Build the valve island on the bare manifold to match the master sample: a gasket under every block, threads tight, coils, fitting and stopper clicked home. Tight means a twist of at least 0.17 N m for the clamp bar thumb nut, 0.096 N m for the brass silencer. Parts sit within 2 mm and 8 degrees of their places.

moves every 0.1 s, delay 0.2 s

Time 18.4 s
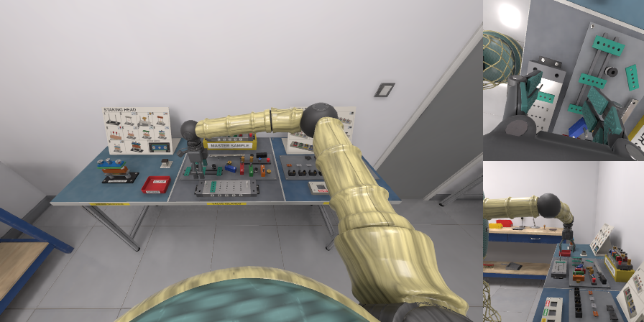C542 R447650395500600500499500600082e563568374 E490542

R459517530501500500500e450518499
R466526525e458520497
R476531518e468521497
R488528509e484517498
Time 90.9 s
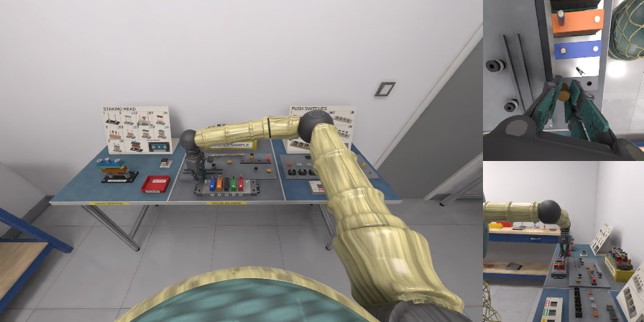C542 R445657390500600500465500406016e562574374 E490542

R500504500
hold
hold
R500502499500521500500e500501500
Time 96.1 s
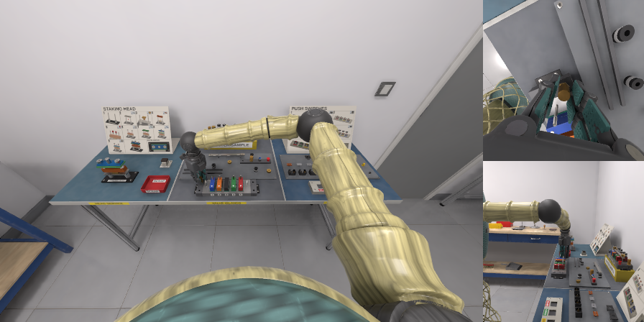C542 R445660390500600500555500584025e561573374 E490542

R500500500500449499500e501502500
R500500499500449499500e501502500
R500500499500449499500e500501500
R499500500500449500500e500501500
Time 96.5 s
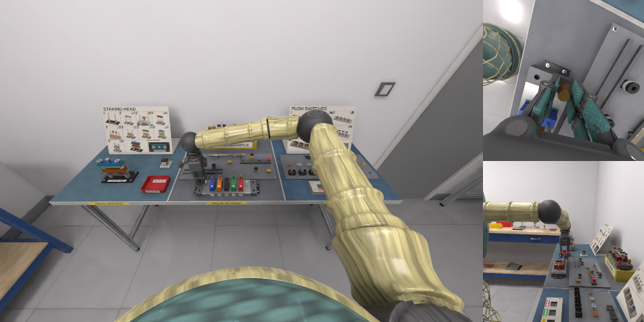C542 R446660390500600500481500598025e561574374 E490542

R499500500500449500500e500500500
R500499500500449499500e500500500
R500499500500449499500e501502500
R500500500500449500500e502504500
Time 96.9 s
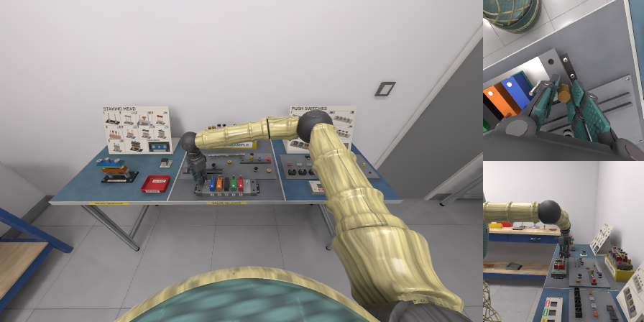C542 R445660390500600500418500558025e561574374 E490542

R500500500500449500500
R500500500500449499500e500501500
R499499499500449499500
R500500499500449500500e501501500
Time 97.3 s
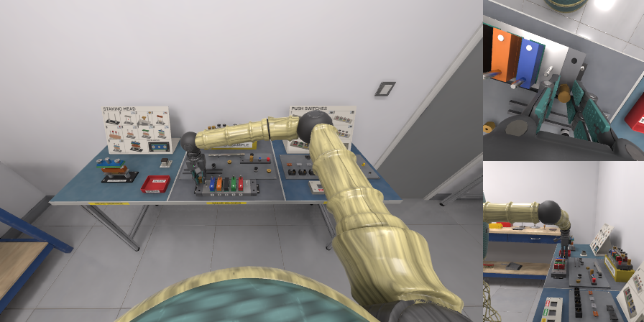C542 R445660390500600500401500485025e561575374 E490542

R500499500500448500500e502503500
R500500500500449499500e501504500
R499500500500456499500
R499501500500474500500
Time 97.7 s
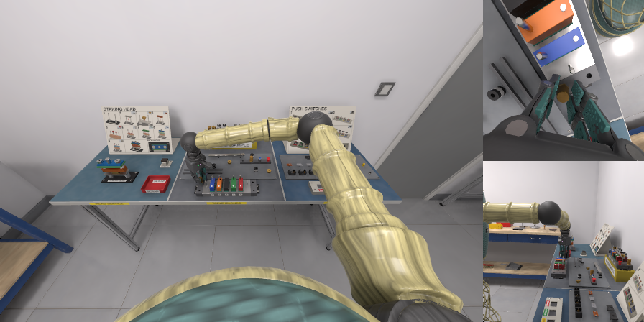C542 R446660390500600500432500427025e562576374 E490542

hold
hold
hold
R500499500500508500485e501503500
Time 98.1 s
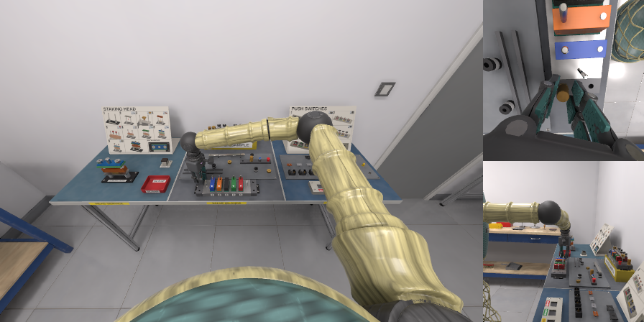C542 R445660390500600500468500405025e561575374 E490542

R500499499500518500500
R500500499500533500500e500500500
R500500499500545500500e500500500
R500500499500551501500e500499500
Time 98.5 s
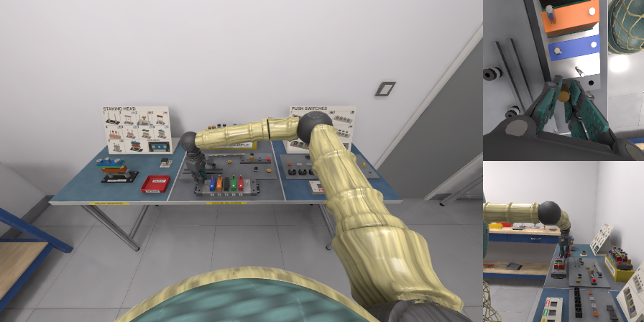C542 R445660390500600500456500410017e562575374 E490542

R500500499500552501493e500499500
R500500500500553500500e499499500
R500500500500553500500e500501500
R500500500500552501500
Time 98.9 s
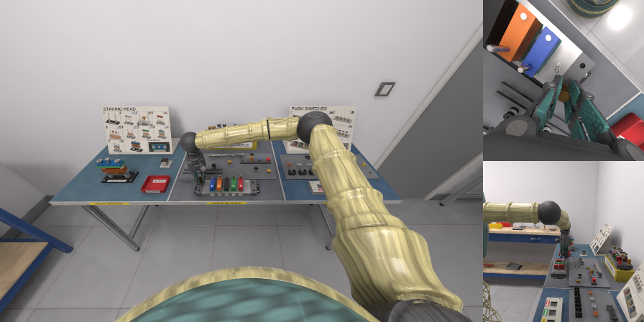C542 R445660390500600500405500470016e562575374 E490542

R501500500500552501500e500498500
R501500499500552501500e501501500
R501500499500553500500e500500500
R501500499500552500500e499498500
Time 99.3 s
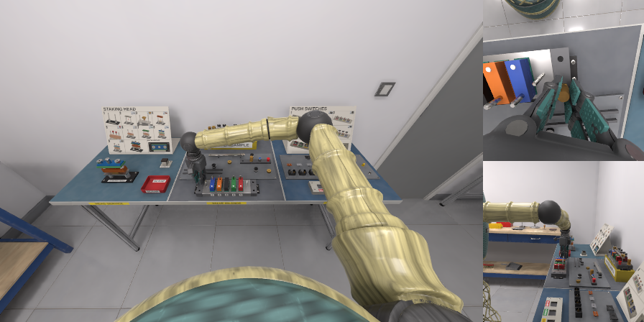C542 R445660390500600500411500546016e561575374 E490542

R501500499500552501500e500498500
R501500499500552501500e500499500
R501500499500553500500e500500500
R501500499500552500500
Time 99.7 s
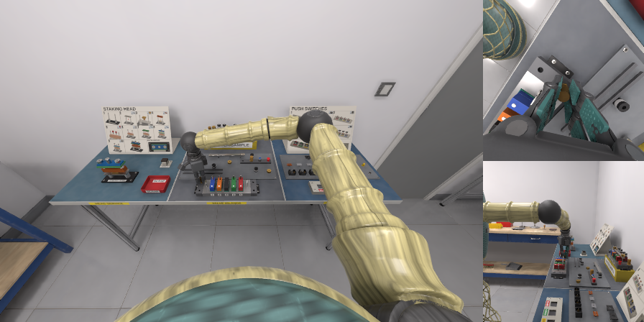C542 R445660390500600500470500595016e561574374 E490542

R501500499500552500500e499498500
R501500499500552500500e500500500
R501500499500552500500e499499500
R501500499500552500500e499498500
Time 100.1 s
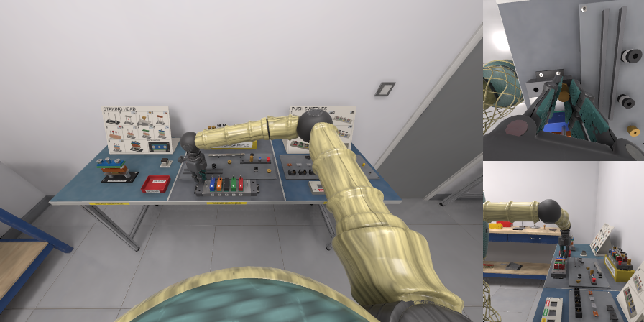C542 R445660390500600500546500589016e561573374 E490542

R501500499500553501500
R501500499500552501500e500498500
R501500499500552501500e501501500
R500500499500552501500e500500500
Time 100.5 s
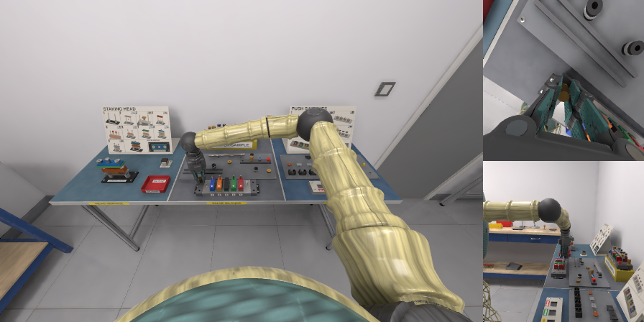C542 R445660390500600500592500540016e561572374 E490542

R500500499500552501500
R500500499500552501500e500498500
R500500499500552501500
R500500499500552501500e500500500
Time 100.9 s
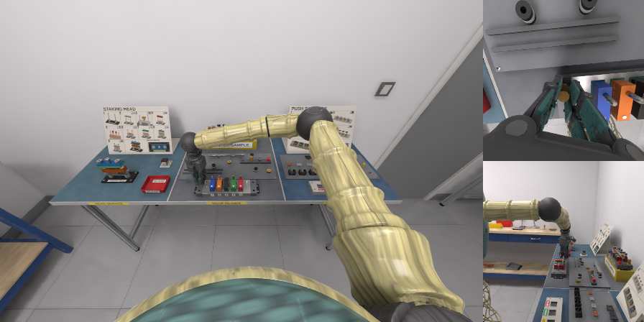C542 R445660390500600501589500455016e560571374 E490542

R500500499500552501500
R500500499500543501510e501500500
R500500499500522501509
hold
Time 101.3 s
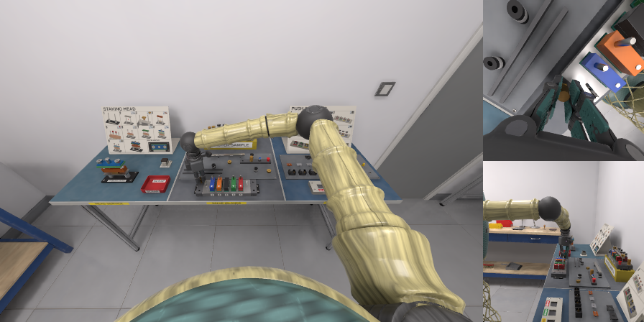C542 R445660390501600500533500406016e560570374 E490542

hold
R500500500500490500500
R500500500500470499500e500501500
R500499500500455499500e501503500
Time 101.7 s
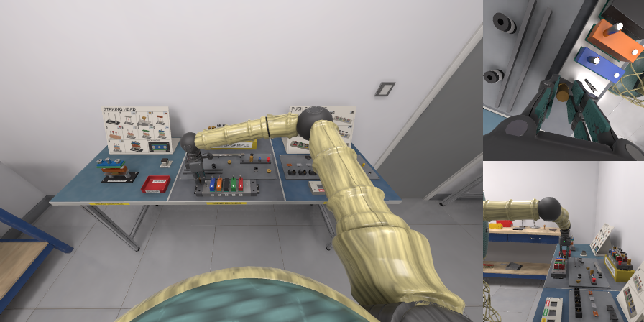C542 R445661390500600500524500403025e560571374 E490542

R500500500500450500500e502503500
R500500500500448500500e501501500
R500499500500448499500e501502500
R500499500500449499500e501502500
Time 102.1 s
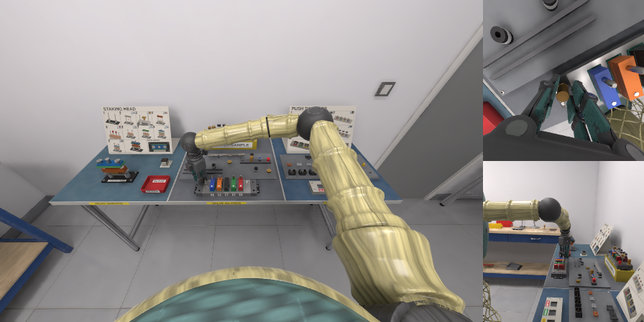C542 R446660390500600500572500430025e561572374 E490542

R499500500500449500500e502503500
R499500500500450500500e501502500
R500500499500450499500e500501500
R500500499500449499500e501502500
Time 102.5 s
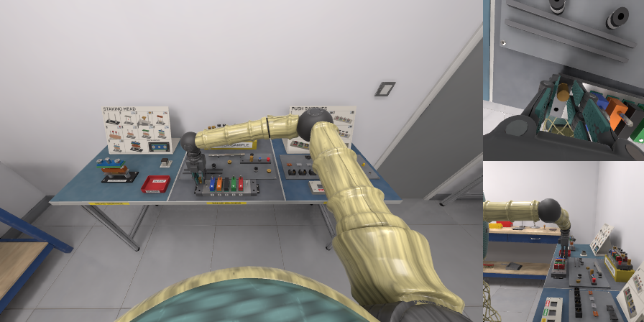C542 R445660390500600500600500510025e561573374 E490542

R499500500500449499500e500501500
R500500500500449500500e501502500
R500500499500449500500e501501500
R500500500500449499500e501502500
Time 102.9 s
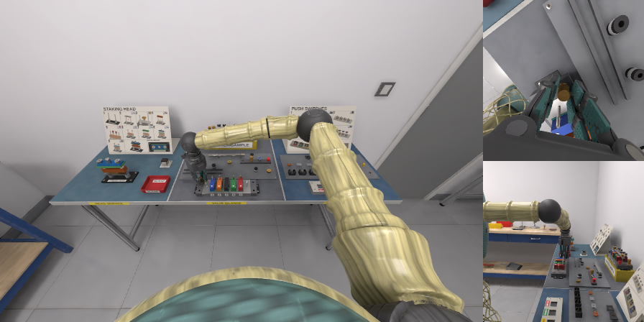C542 R445660390500600500572500569025e561573374 E490542

R500500500500449499500e500501500
R500501499500449499500e501503500
R500500500500448500500
R500499500500449500500e501501500
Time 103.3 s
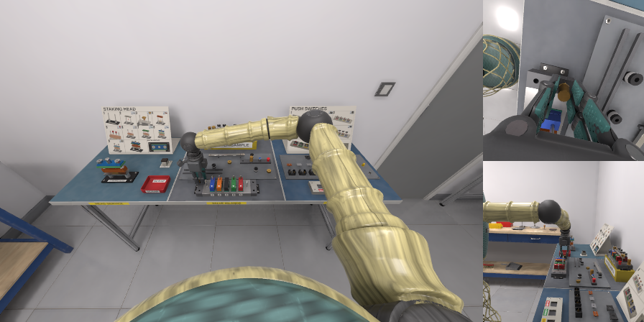C542 R446660390500600500495500600025e561574374 E490542

R499499500500449500500e501503500
R500500499500449499500e501503500
R500499500501449499500
R500500500500449500500e500499500
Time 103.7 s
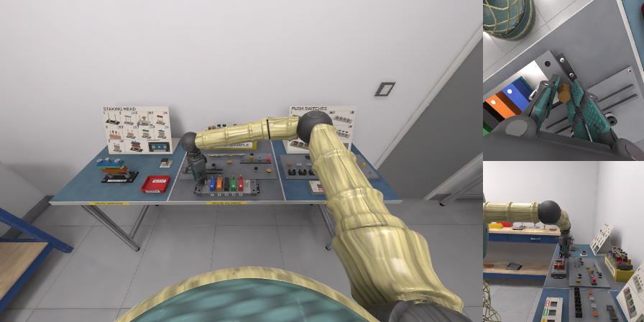C542 R445660390500600500427500568025e561575374 E490542

R499500499500449500500e502505500
R500500500500449499500e501503500
R500499500500449499500e500501500
R499499500500450500500e501502500
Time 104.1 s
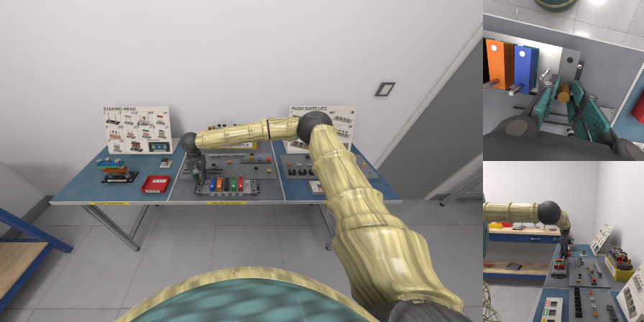C542 R445660390500600500400500498025e562575374 E490542

R500500500500450500500e501501500
R500500500500448499500e500501500
R500501500500448499500
R499500500500460500500e500500500
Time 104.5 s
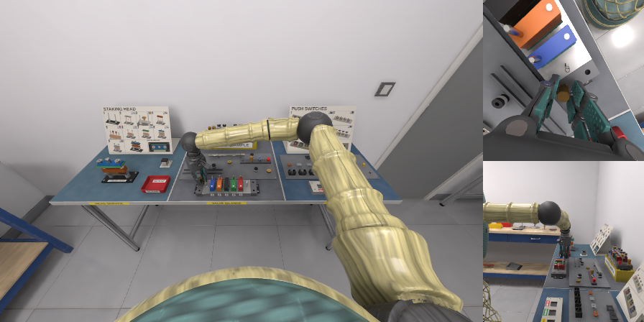C542 R446660390500600500422500437025e562576374 E490542

R500499500500481500500
hold
hold
hold
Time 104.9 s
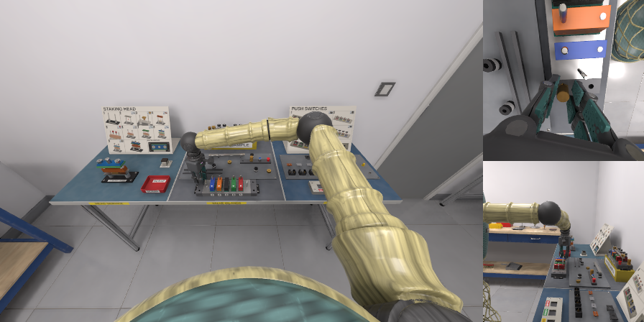C542 R446660390500600500468500405025e562576374 E490542

R499500500500508500485
R500500500500518500500e500501500
R500500500500533500500
R500500499500545501500e501501500
R500500499500551501500e501501500
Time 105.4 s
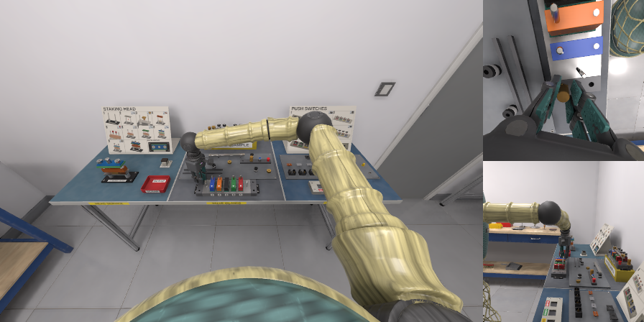C542 R445660390500600500460500408021e561576374 E490542

R500500499500552500493e500500500
R500500500500552500500e499499500
R500500500500552500500e499498500
R500500500500552500500e499498500
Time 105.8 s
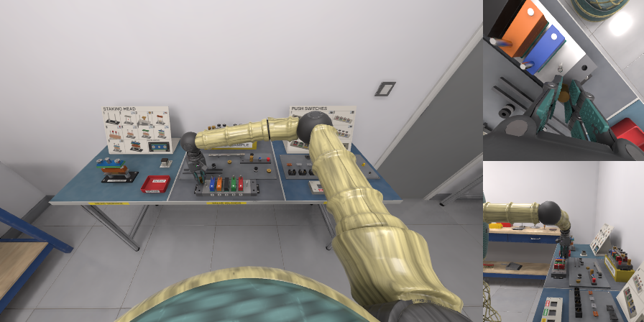C542 R445661390500600500408500462016e561576374 E490542

R500500500500552501500e500499500
R501500500501552501500e501500500
R501500499501552500500e500500500
R501500499500552500500
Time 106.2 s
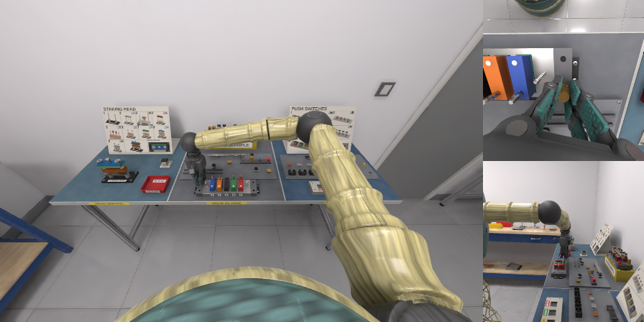C542 R445661390500600500407500538016e561575374 E490542

R501500499500552501500e500499500
R501500499500553501500e501501500
R501500499500552501500e501500500
R501500499500552500500e499498500
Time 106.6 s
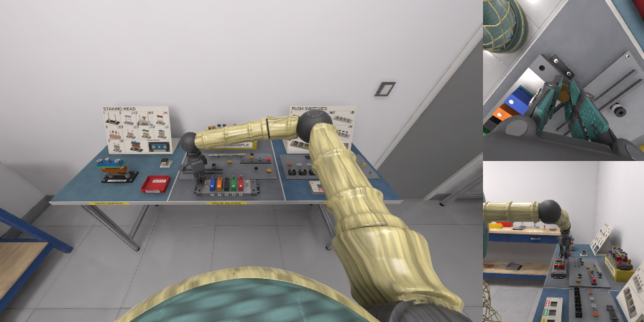C542 R445661390500600500460500592016e561574374 E490542

R501500499500552500500e499498500
R501500499500552500500e499499500
R501500499500552500500e499498500
R501500499500552501500e500498500
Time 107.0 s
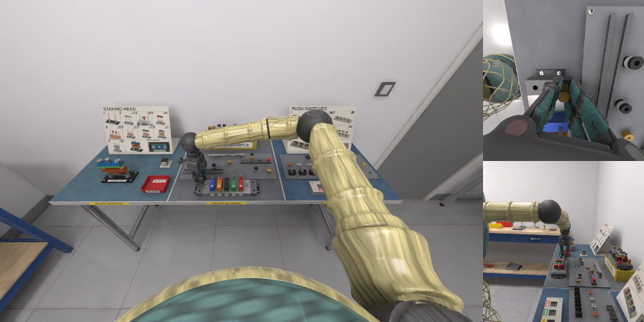C542 R445661390500600500537500593016e561574374 E490542

R501500499500552501500e500498500
R501500499500552501500e500499500
R501500499499552501500e500499500
R500500499499552501500e499499500
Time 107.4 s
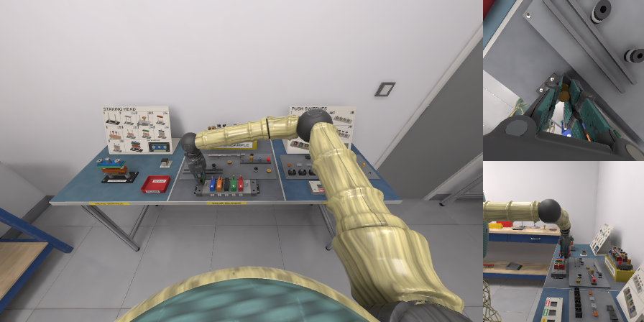C542 R445661390500600501588500548016e561573374 E490542

R500500499500551501500e499499500
R500500499500553501500e499498500
R500500499500552501500e500499500
R500500499500551501500e500499500
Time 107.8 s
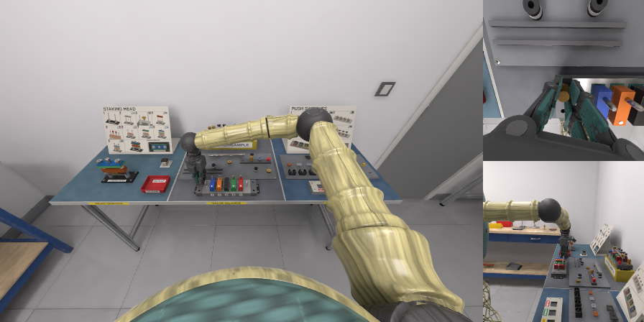C542 R445661390500600500593500464016e560572374 E490542

R500500499500552501500e500499500
R500500499500543501510
R500500499500521501509
hold
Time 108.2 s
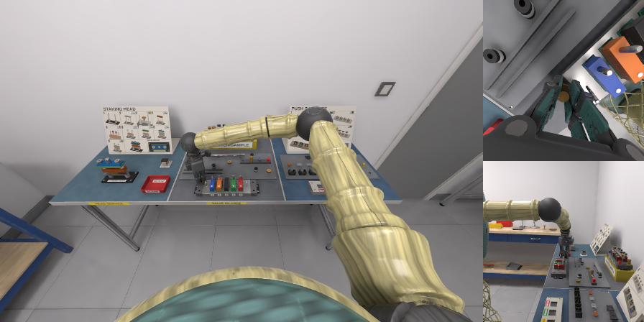C542 R445661390501600500540500408016e560572374 E490542

R500499500500501500500
R500499500500490500500e501502500
R500500500500469500500e502503500
R500501500500454499500e501503500
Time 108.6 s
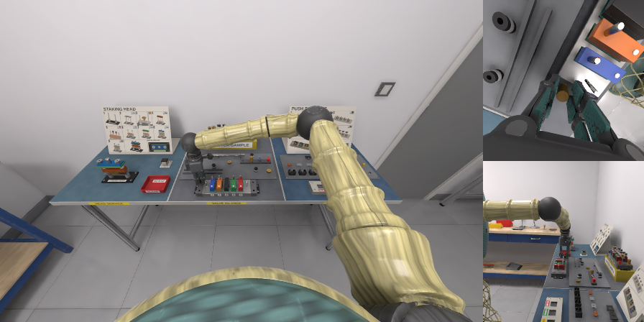C542 R445661390500600500522500402025e560571374 E490542

R500500500500449499500e501502500
R500500500500448499500e502503500
R500499500500448500500e502502500
R500499500500448500500e501501500
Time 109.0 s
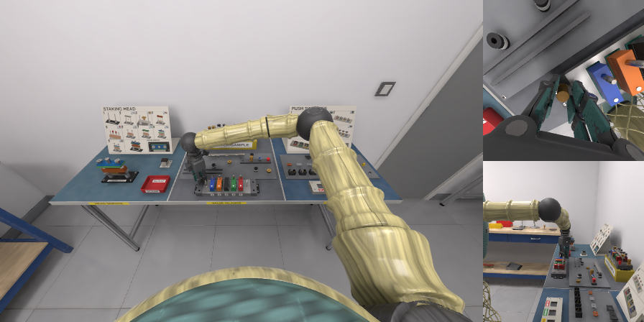C542 R445661390500600500565500424025e560572374 E490542

R500500500500447499500e501502500
R499500499500448499500e501503500
R499500499500448499500e500502500
R500500500500448500500e500500500
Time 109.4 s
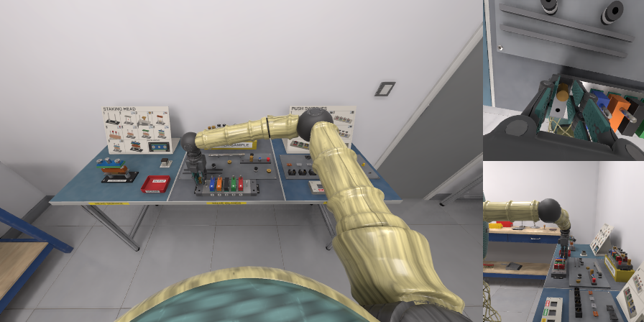C542 R446661390500600500600500502025e561573374 E490542

R500500500500448500500e501501500
R500500500500448499500e501502500
R500500499500448499500e501502500
R499500500500449500500e501502500
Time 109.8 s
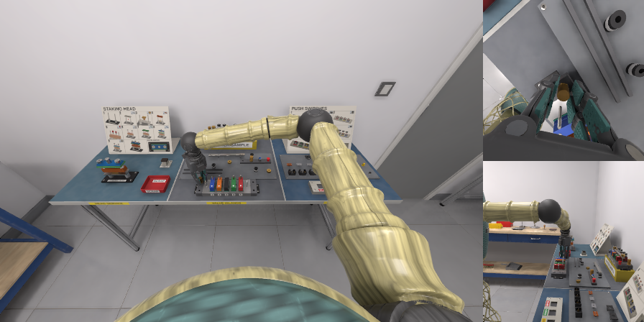C542 R446661390500600500576500565025e561573374 E490542

R500500500500452500500e501502500
R500500500500469499500
hold
R499500499500498500500
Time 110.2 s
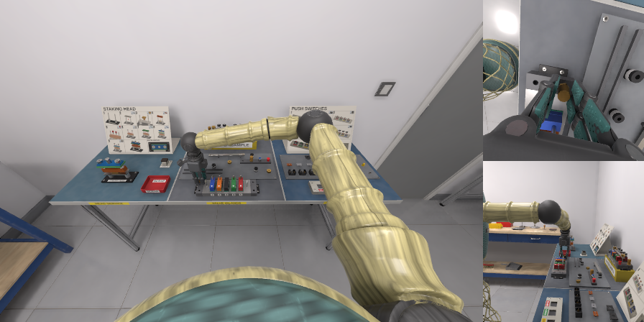C542 R446661390500600500501500600025e561574374 E490542

hold
hold
R500499500500508500485
R500499500500516500500e501501500
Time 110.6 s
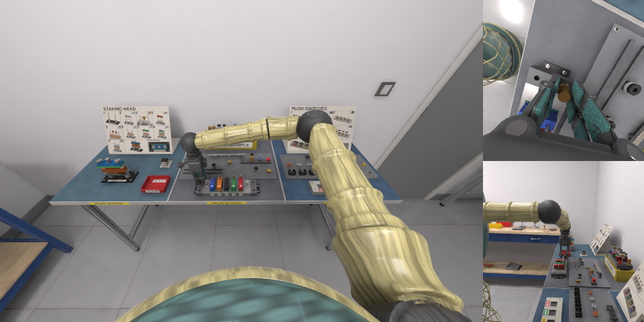C542 R445661390500600500491500600025e561574374 E490542

R500500500501522500500
R500500499500525500500e500500500
R500500499500525500500
R500500499500525500493e500500500
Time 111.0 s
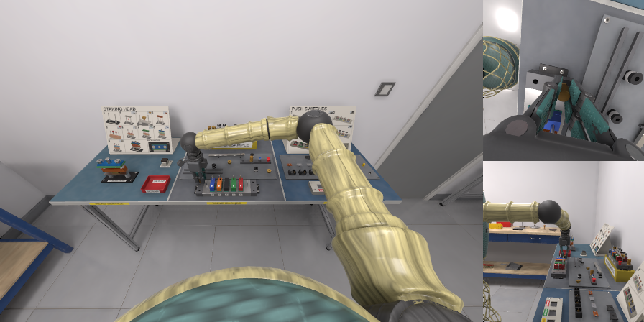C542 R446661390500600500506500600017e561574374 E490542

R500500499500525501500
R500500499500526501500e501501500
R500500499500526500500
R500500499500525500500e499499500
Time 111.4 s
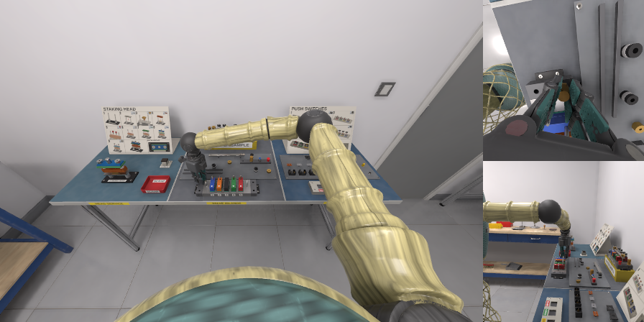C542 R445661390500600500547500588016e561574374 E490542

R500500499500525500500
R500500499500525500500e500501500
R500500499500526500500
R500500499500526501500e501501500
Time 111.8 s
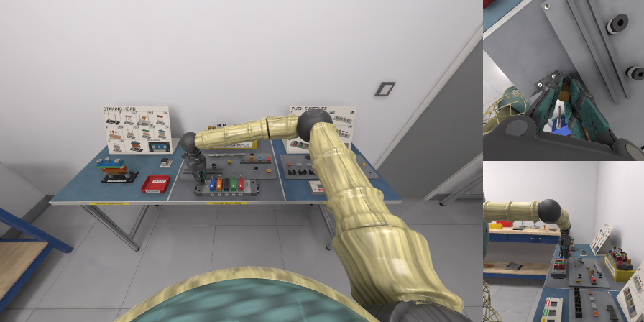C542 R445661390500600500577500564016e561573374 E490542

R500500499500525501500
R500500499500525500500e500500500
R500500499500525500500
R500500499500525501500e501500500
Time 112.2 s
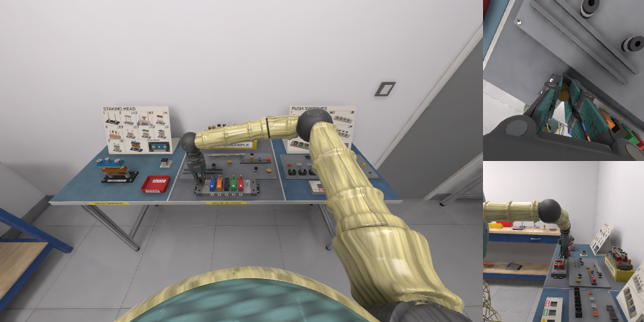C542 R445661390500600500595500531016e561573374 E490542

R500500499500525500500
R500500499500525500500e501502500
R500500499500526501500
R501500499500526501500
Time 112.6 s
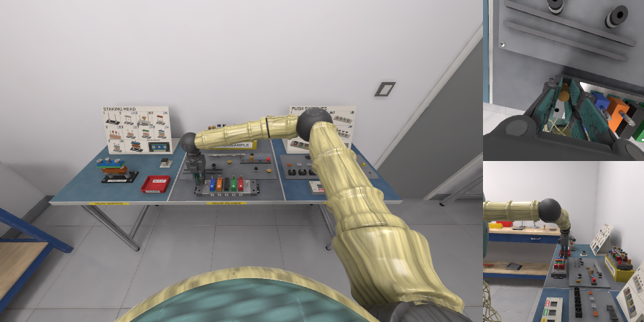C542 R445661390501600500600499493016e560572374 E490542

R501500499500525500500e500500500
R500500499500524500500
R500500499500519500500
R500500500500500500500
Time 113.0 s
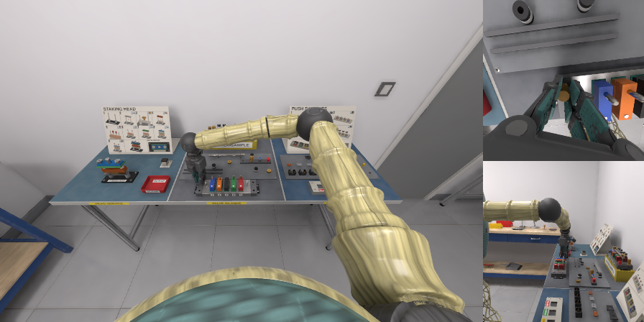C542 R445661390500600500592500461016e560572374 E490542

hold
hold
hold
hold
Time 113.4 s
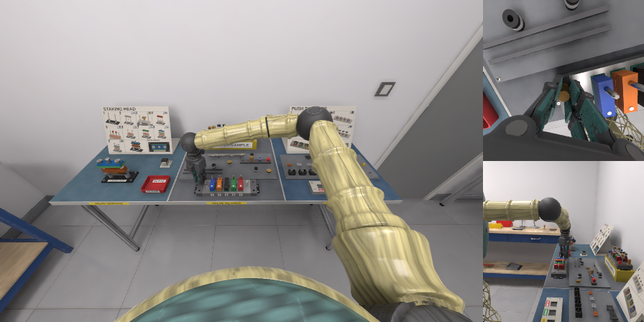C542 R445661390500600500586500449016e560571374 E490542

R500500499500501500500e502503500
R500500499500508500500e502503500
R500500499500516500500
R500500499500513501500
hold
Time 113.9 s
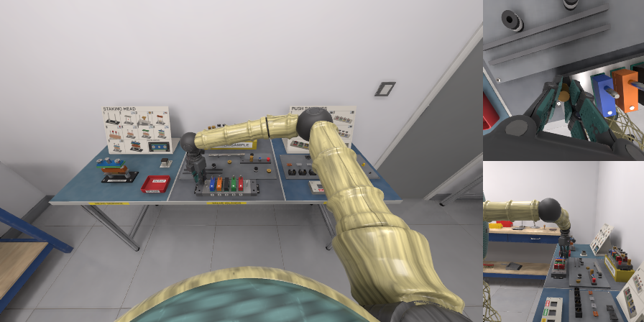C542 R445661390500600500585500447016e560572374 E490542

hold
R500499499500501500510
R500499499500501500509
hold
